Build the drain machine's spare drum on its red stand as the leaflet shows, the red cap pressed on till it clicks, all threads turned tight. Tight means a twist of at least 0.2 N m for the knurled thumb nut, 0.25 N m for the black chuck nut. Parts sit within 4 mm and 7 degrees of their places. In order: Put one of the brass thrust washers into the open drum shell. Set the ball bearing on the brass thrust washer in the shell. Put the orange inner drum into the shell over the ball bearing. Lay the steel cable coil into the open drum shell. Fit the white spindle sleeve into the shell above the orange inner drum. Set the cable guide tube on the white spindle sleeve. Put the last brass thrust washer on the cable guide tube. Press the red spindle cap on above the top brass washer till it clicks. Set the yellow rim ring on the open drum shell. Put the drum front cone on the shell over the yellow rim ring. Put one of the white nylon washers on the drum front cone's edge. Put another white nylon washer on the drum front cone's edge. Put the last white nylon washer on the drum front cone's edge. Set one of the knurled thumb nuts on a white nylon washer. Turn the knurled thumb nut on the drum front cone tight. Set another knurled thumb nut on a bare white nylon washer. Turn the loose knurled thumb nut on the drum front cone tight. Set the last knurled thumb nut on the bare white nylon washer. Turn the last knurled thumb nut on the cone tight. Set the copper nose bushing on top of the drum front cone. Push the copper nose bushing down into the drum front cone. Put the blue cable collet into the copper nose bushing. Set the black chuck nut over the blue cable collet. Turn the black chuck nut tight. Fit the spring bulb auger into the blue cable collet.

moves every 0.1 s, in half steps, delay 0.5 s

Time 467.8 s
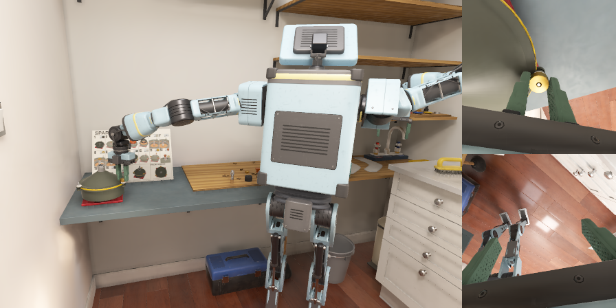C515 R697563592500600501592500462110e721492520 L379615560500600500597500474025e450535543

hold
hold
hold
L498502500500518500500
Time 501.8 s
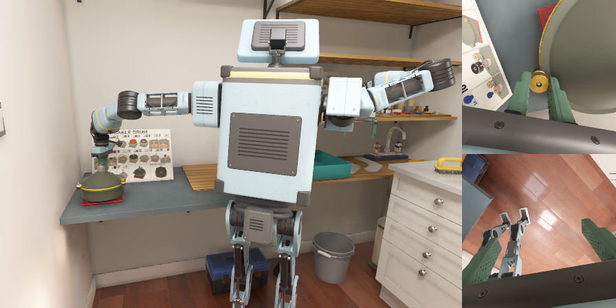C515 R650563578500600501595500468110e679492508 L345615590500600500480500402023e399529544

L500500498500432500500
L500500500500404502500
L500500500500390502500
L500500500500388500500
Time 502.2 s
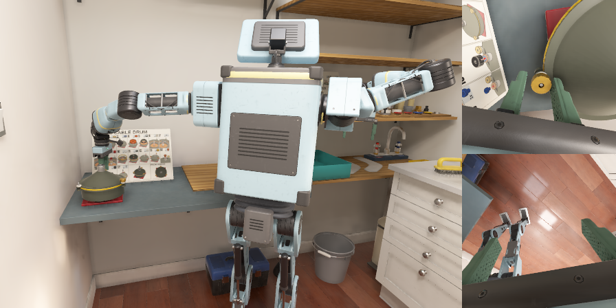C515 R650563578500600501595500468110e679492508 L345615591500600500501500400033e399529545

L500500498500388500500
L500500500500388502500
L500500500500388502500
L500500500500388500500
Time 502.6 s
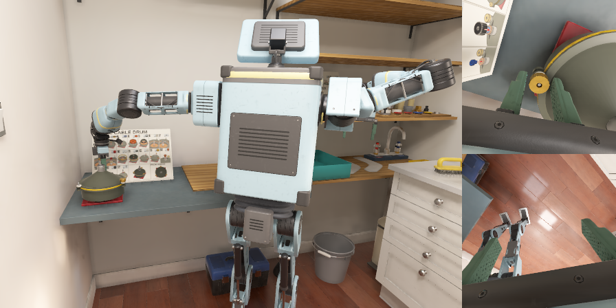C515 R650563578500600501595500468110e679492508 L345615590500600500555500417033e399527545

L500500500500388500500
L500500500500386500500
L500500500500388502500
L500500500500388502500
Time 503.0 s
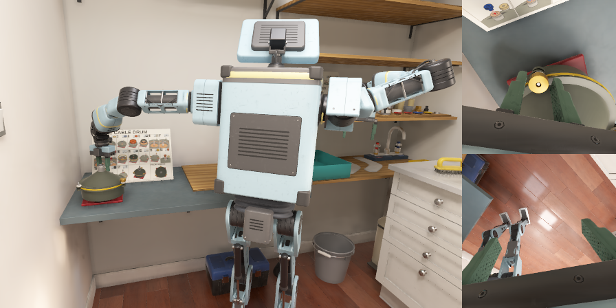C515 R650563578500600501595500468110e679492508 L345615590499600500599501485033e398525546

L500500500500388500500
L500500500500388500500
L500500498500388502500
L500500498500388502500
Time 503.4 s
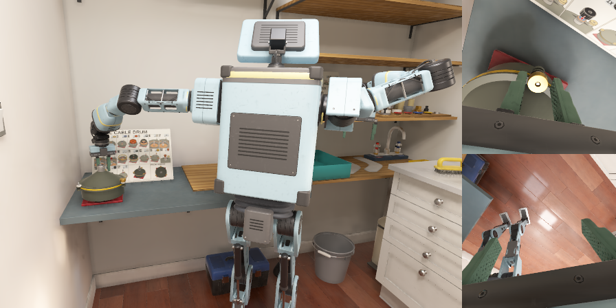C515 R650563578500600501595500468110e679492508 L345615590500600500577500563033e398523548

L500500500500388502500
L500500500500390500500
L500500500500388500500
L498500500500388502500
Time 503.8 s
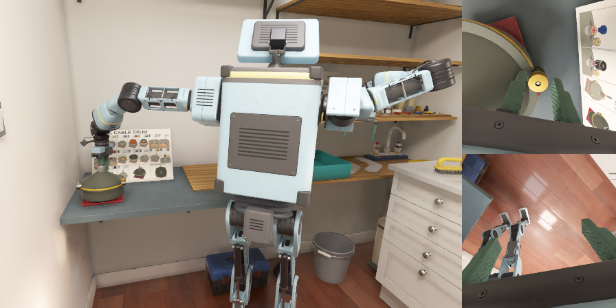C515 R650563578500600501595500468110e679492508 L345615590500600500505500600033e399521551

L500500500500388502500
L500500500500388502500
L500500500500388502500
L500500500500396500500
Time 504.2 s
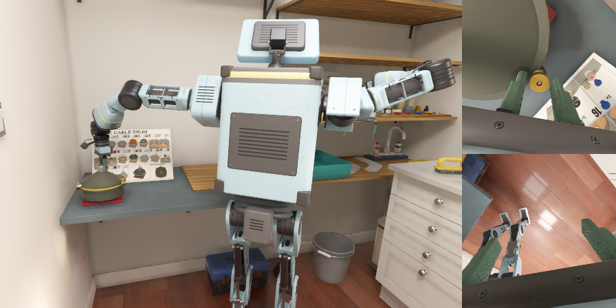C515 R650563578500600501595500468110e679492508 L345615590500600500430500571033e399519553

L500498500500434500500
hold
L500500498
hold
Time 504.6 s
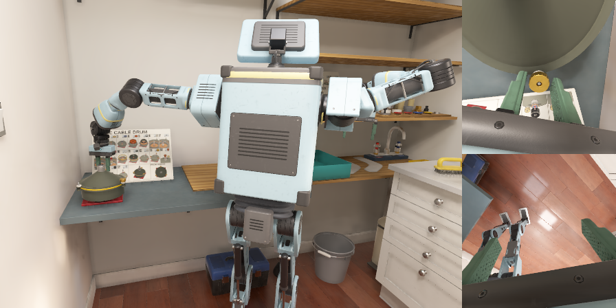C515 R650563578500600501595500468110e679492508 L345615590500600500400500496033e399517556

L500500500500508500479
L500500500500546500500
L500500500500588500500
L500500500500608498500
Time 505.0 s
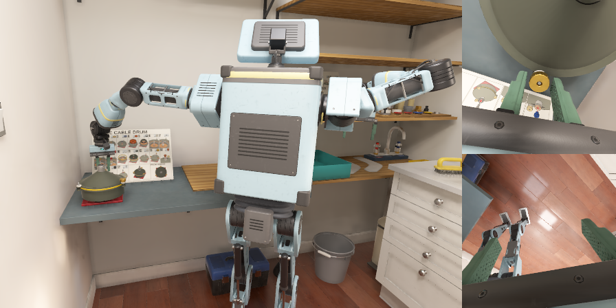C515 R650563578500600501595500468110e679492508 L345615591500600500410500457033e400516558

L500500500500612498500
L500500500500612498500
L500500502500612498500
L502500502500612498500
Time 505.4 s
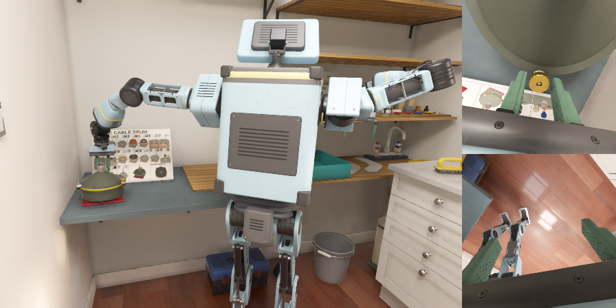C515 R650563578500600501595500468110e679492508 L345615590500600500402500479033e399516557

L502500502500608498500
L502500502500582498500
L502500502500554498500
L502500502500540498500
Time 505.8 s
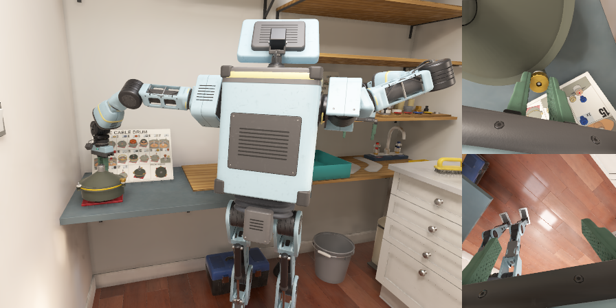C515 R650563578500600501595500468110e679492508 L345615590500600500419500558023e399518554

L502500502500536498500
L502500502500536498500
L502500502500542498500
L502500502500568498500
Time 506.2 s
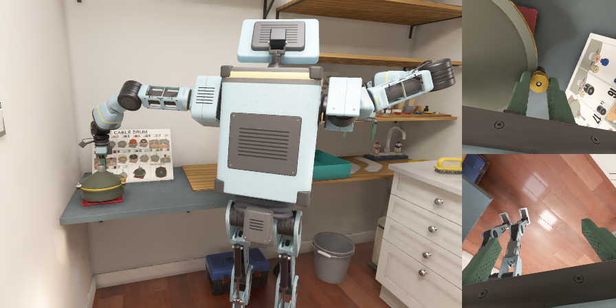C515 R650563578500600501595500468110e679492508 L345615590499600500474500596023e399519552

L502502502500596498500
L502502502498608498500
L502502502498612498500
L502502502498612498500
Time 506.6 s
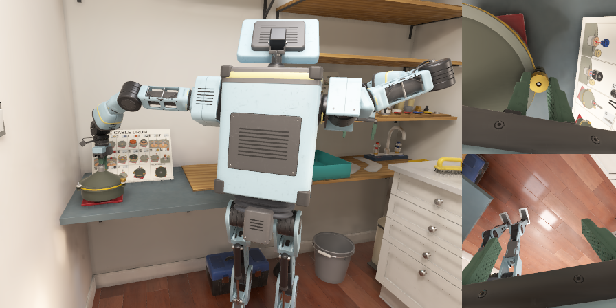C515 R650563578500600501595500468110e679492508 L345615590499600500502500600023e399520551

L502502502500612498500
L502502502500612498500
L502502502500608498500
L502502502500582498500
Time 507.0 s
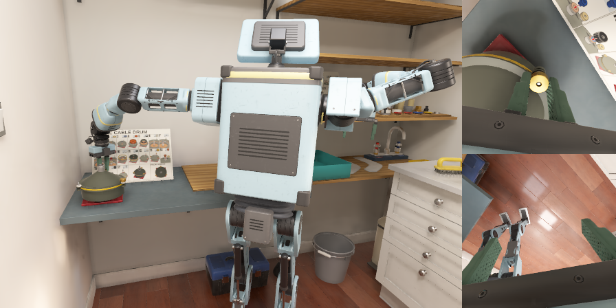C515 R650563578500600501595500468110e679492508 L345615590499600500566500575023e399522549

L502502502500554498500
L502500502498540498500
L502500502498536498500
L502500502500536498500
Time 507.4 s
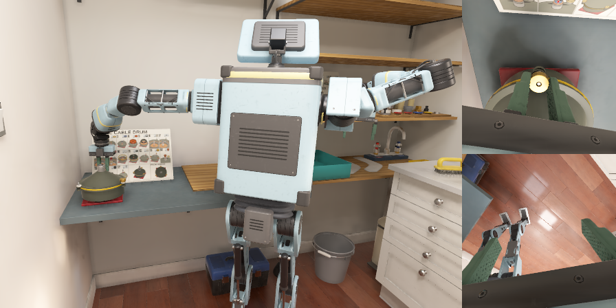C515 R650563578500600501595500468110e679492508 L345615590499600500600501502023e398524547

L502500502500542498500
L502500502500568498500
L502502502500596498500
L502502502499608496500
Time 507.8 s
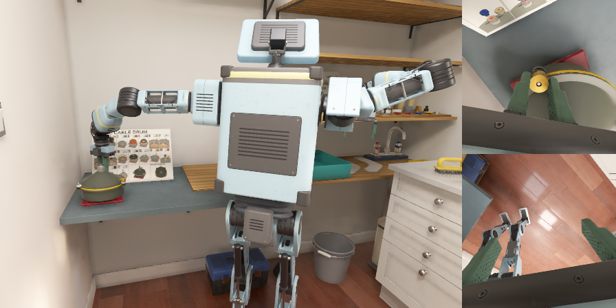C515 R650563578500600501595500468110e679492508 L345615590499600500593501462023e399526546

L501502504499612496500
L501500504500614498500
L501500504500598498510
L501500504500520500500
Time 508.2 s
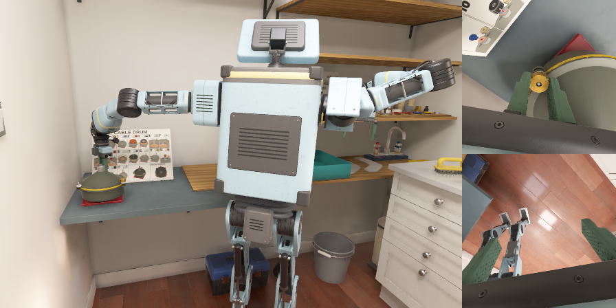C515 R650563578500600501595500468110e679492508 L345615590499600500568501427023e399527545

L500500502500436500500
L500500498500394500500
L500500498500388500500
L500500498500388502500
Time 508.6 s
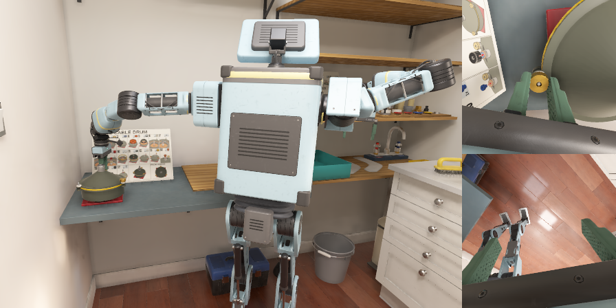C515 R650563578500600501595500468110e679492508 L345615590500600500493500400023e399529544

L500500498498388502500
L500500500500388500500
L500500500500388500500
L500500500500388502500
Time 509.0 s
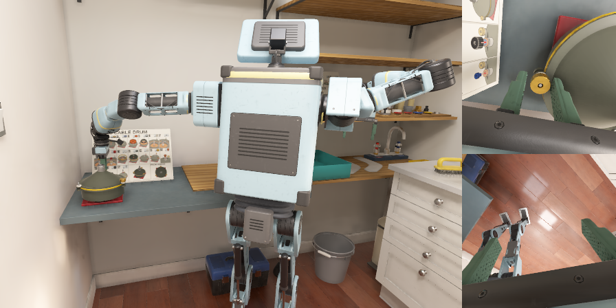C515 R650563578500600501595500468110e679492508 L345615591500600500537500407033e399528545

L500500500500388502500
L500500500500388500500
L500500500500388500500
L500500500500388502500
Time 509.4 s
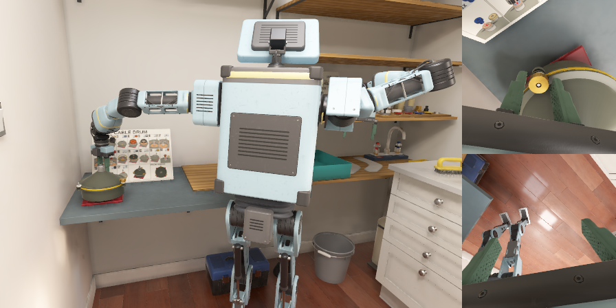C515 R650563578500600501595500468110e679492508 L345615590500600500594500465033e399526546

L500500500500388502500
L500500500500388500500
L500500500500388500500
L500500498500388502500
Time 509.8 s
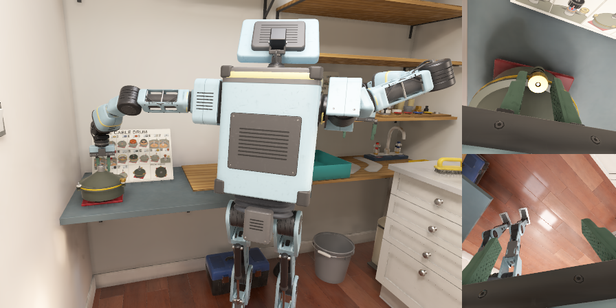C515 R650563578500600501595500468110e679492508 L345615590500600500589500545033e398524548

L500500498500386502500
L500500500500388502500
L500500502500388502500
L500500500500388500500
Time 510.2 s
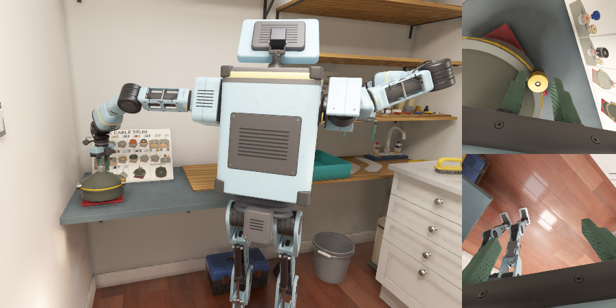C515 R650563578500600501595500468110e679492508 L345615591500600500527500596033e399522550

L500500500500388500500
L500500498500388502500
L500500500500388502500
L500498500500388502500
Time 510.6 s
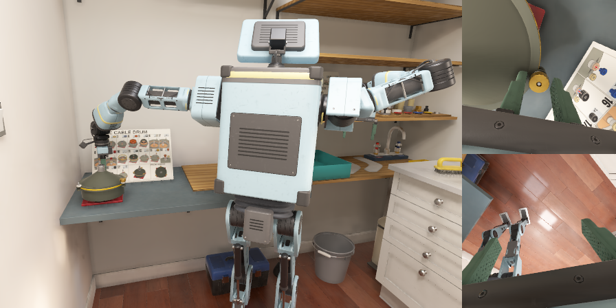C515 R650563578500600501595500468110e679492508 L345615590500600500446500584033e399520552

L500500500500396502500
L500500498500434500500
L500500500
hold
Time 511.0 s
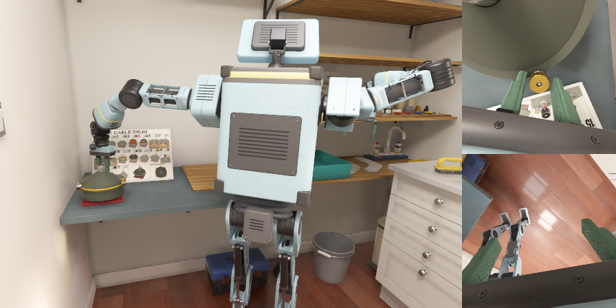C515 R650563578500600501595500468110e679492508 L345615590500600499401500517033e399518555

hold
L500500500500544500479
L500500500500588500500
L500500500500606500500
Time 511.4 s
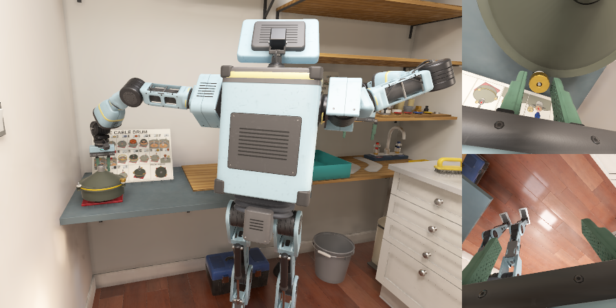C515 R650563578500600501595500468110e679492508 L345615590500600500409500457033e399516557

L500500500500608498500
L500500500500608498500
L500500502500610498500
L502500502500608498500
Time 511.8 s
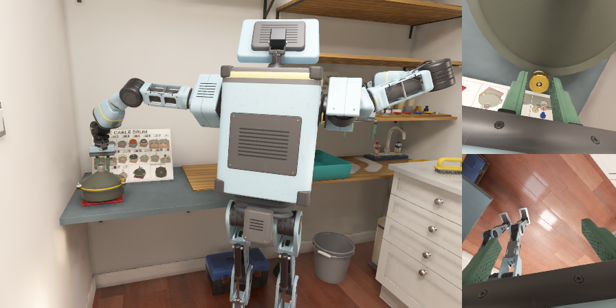C515 R650563578500600501595500468110e679492508 L345615590500600500402500478026e399517557

L502500502500608498500
L502500502500608498500
L502500502500604498500
L502500502500578498500
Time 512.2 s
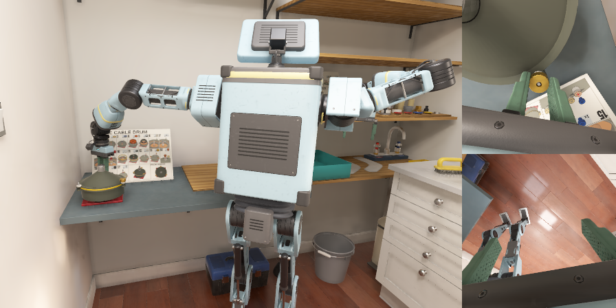C515 R650563578500600501595500468110e679492508 L345615590500600500416500555025e399518554

L502500502500550498500
L502500502498538498500
L502500502498536498500
L502500502500536498500
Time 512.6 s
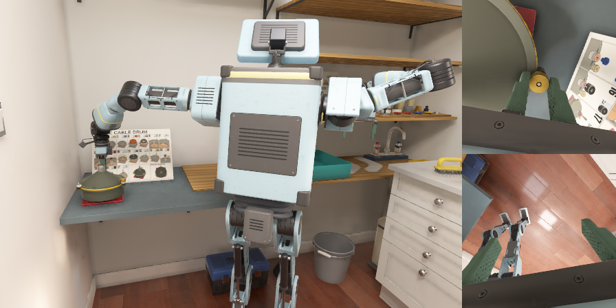C515 R650563578500600501595500468110e679492508 L345615590499600500481500598025e399520551

L502500502500540498500
L502500502500564498500
L502500502500590498500
L502500502500604498500
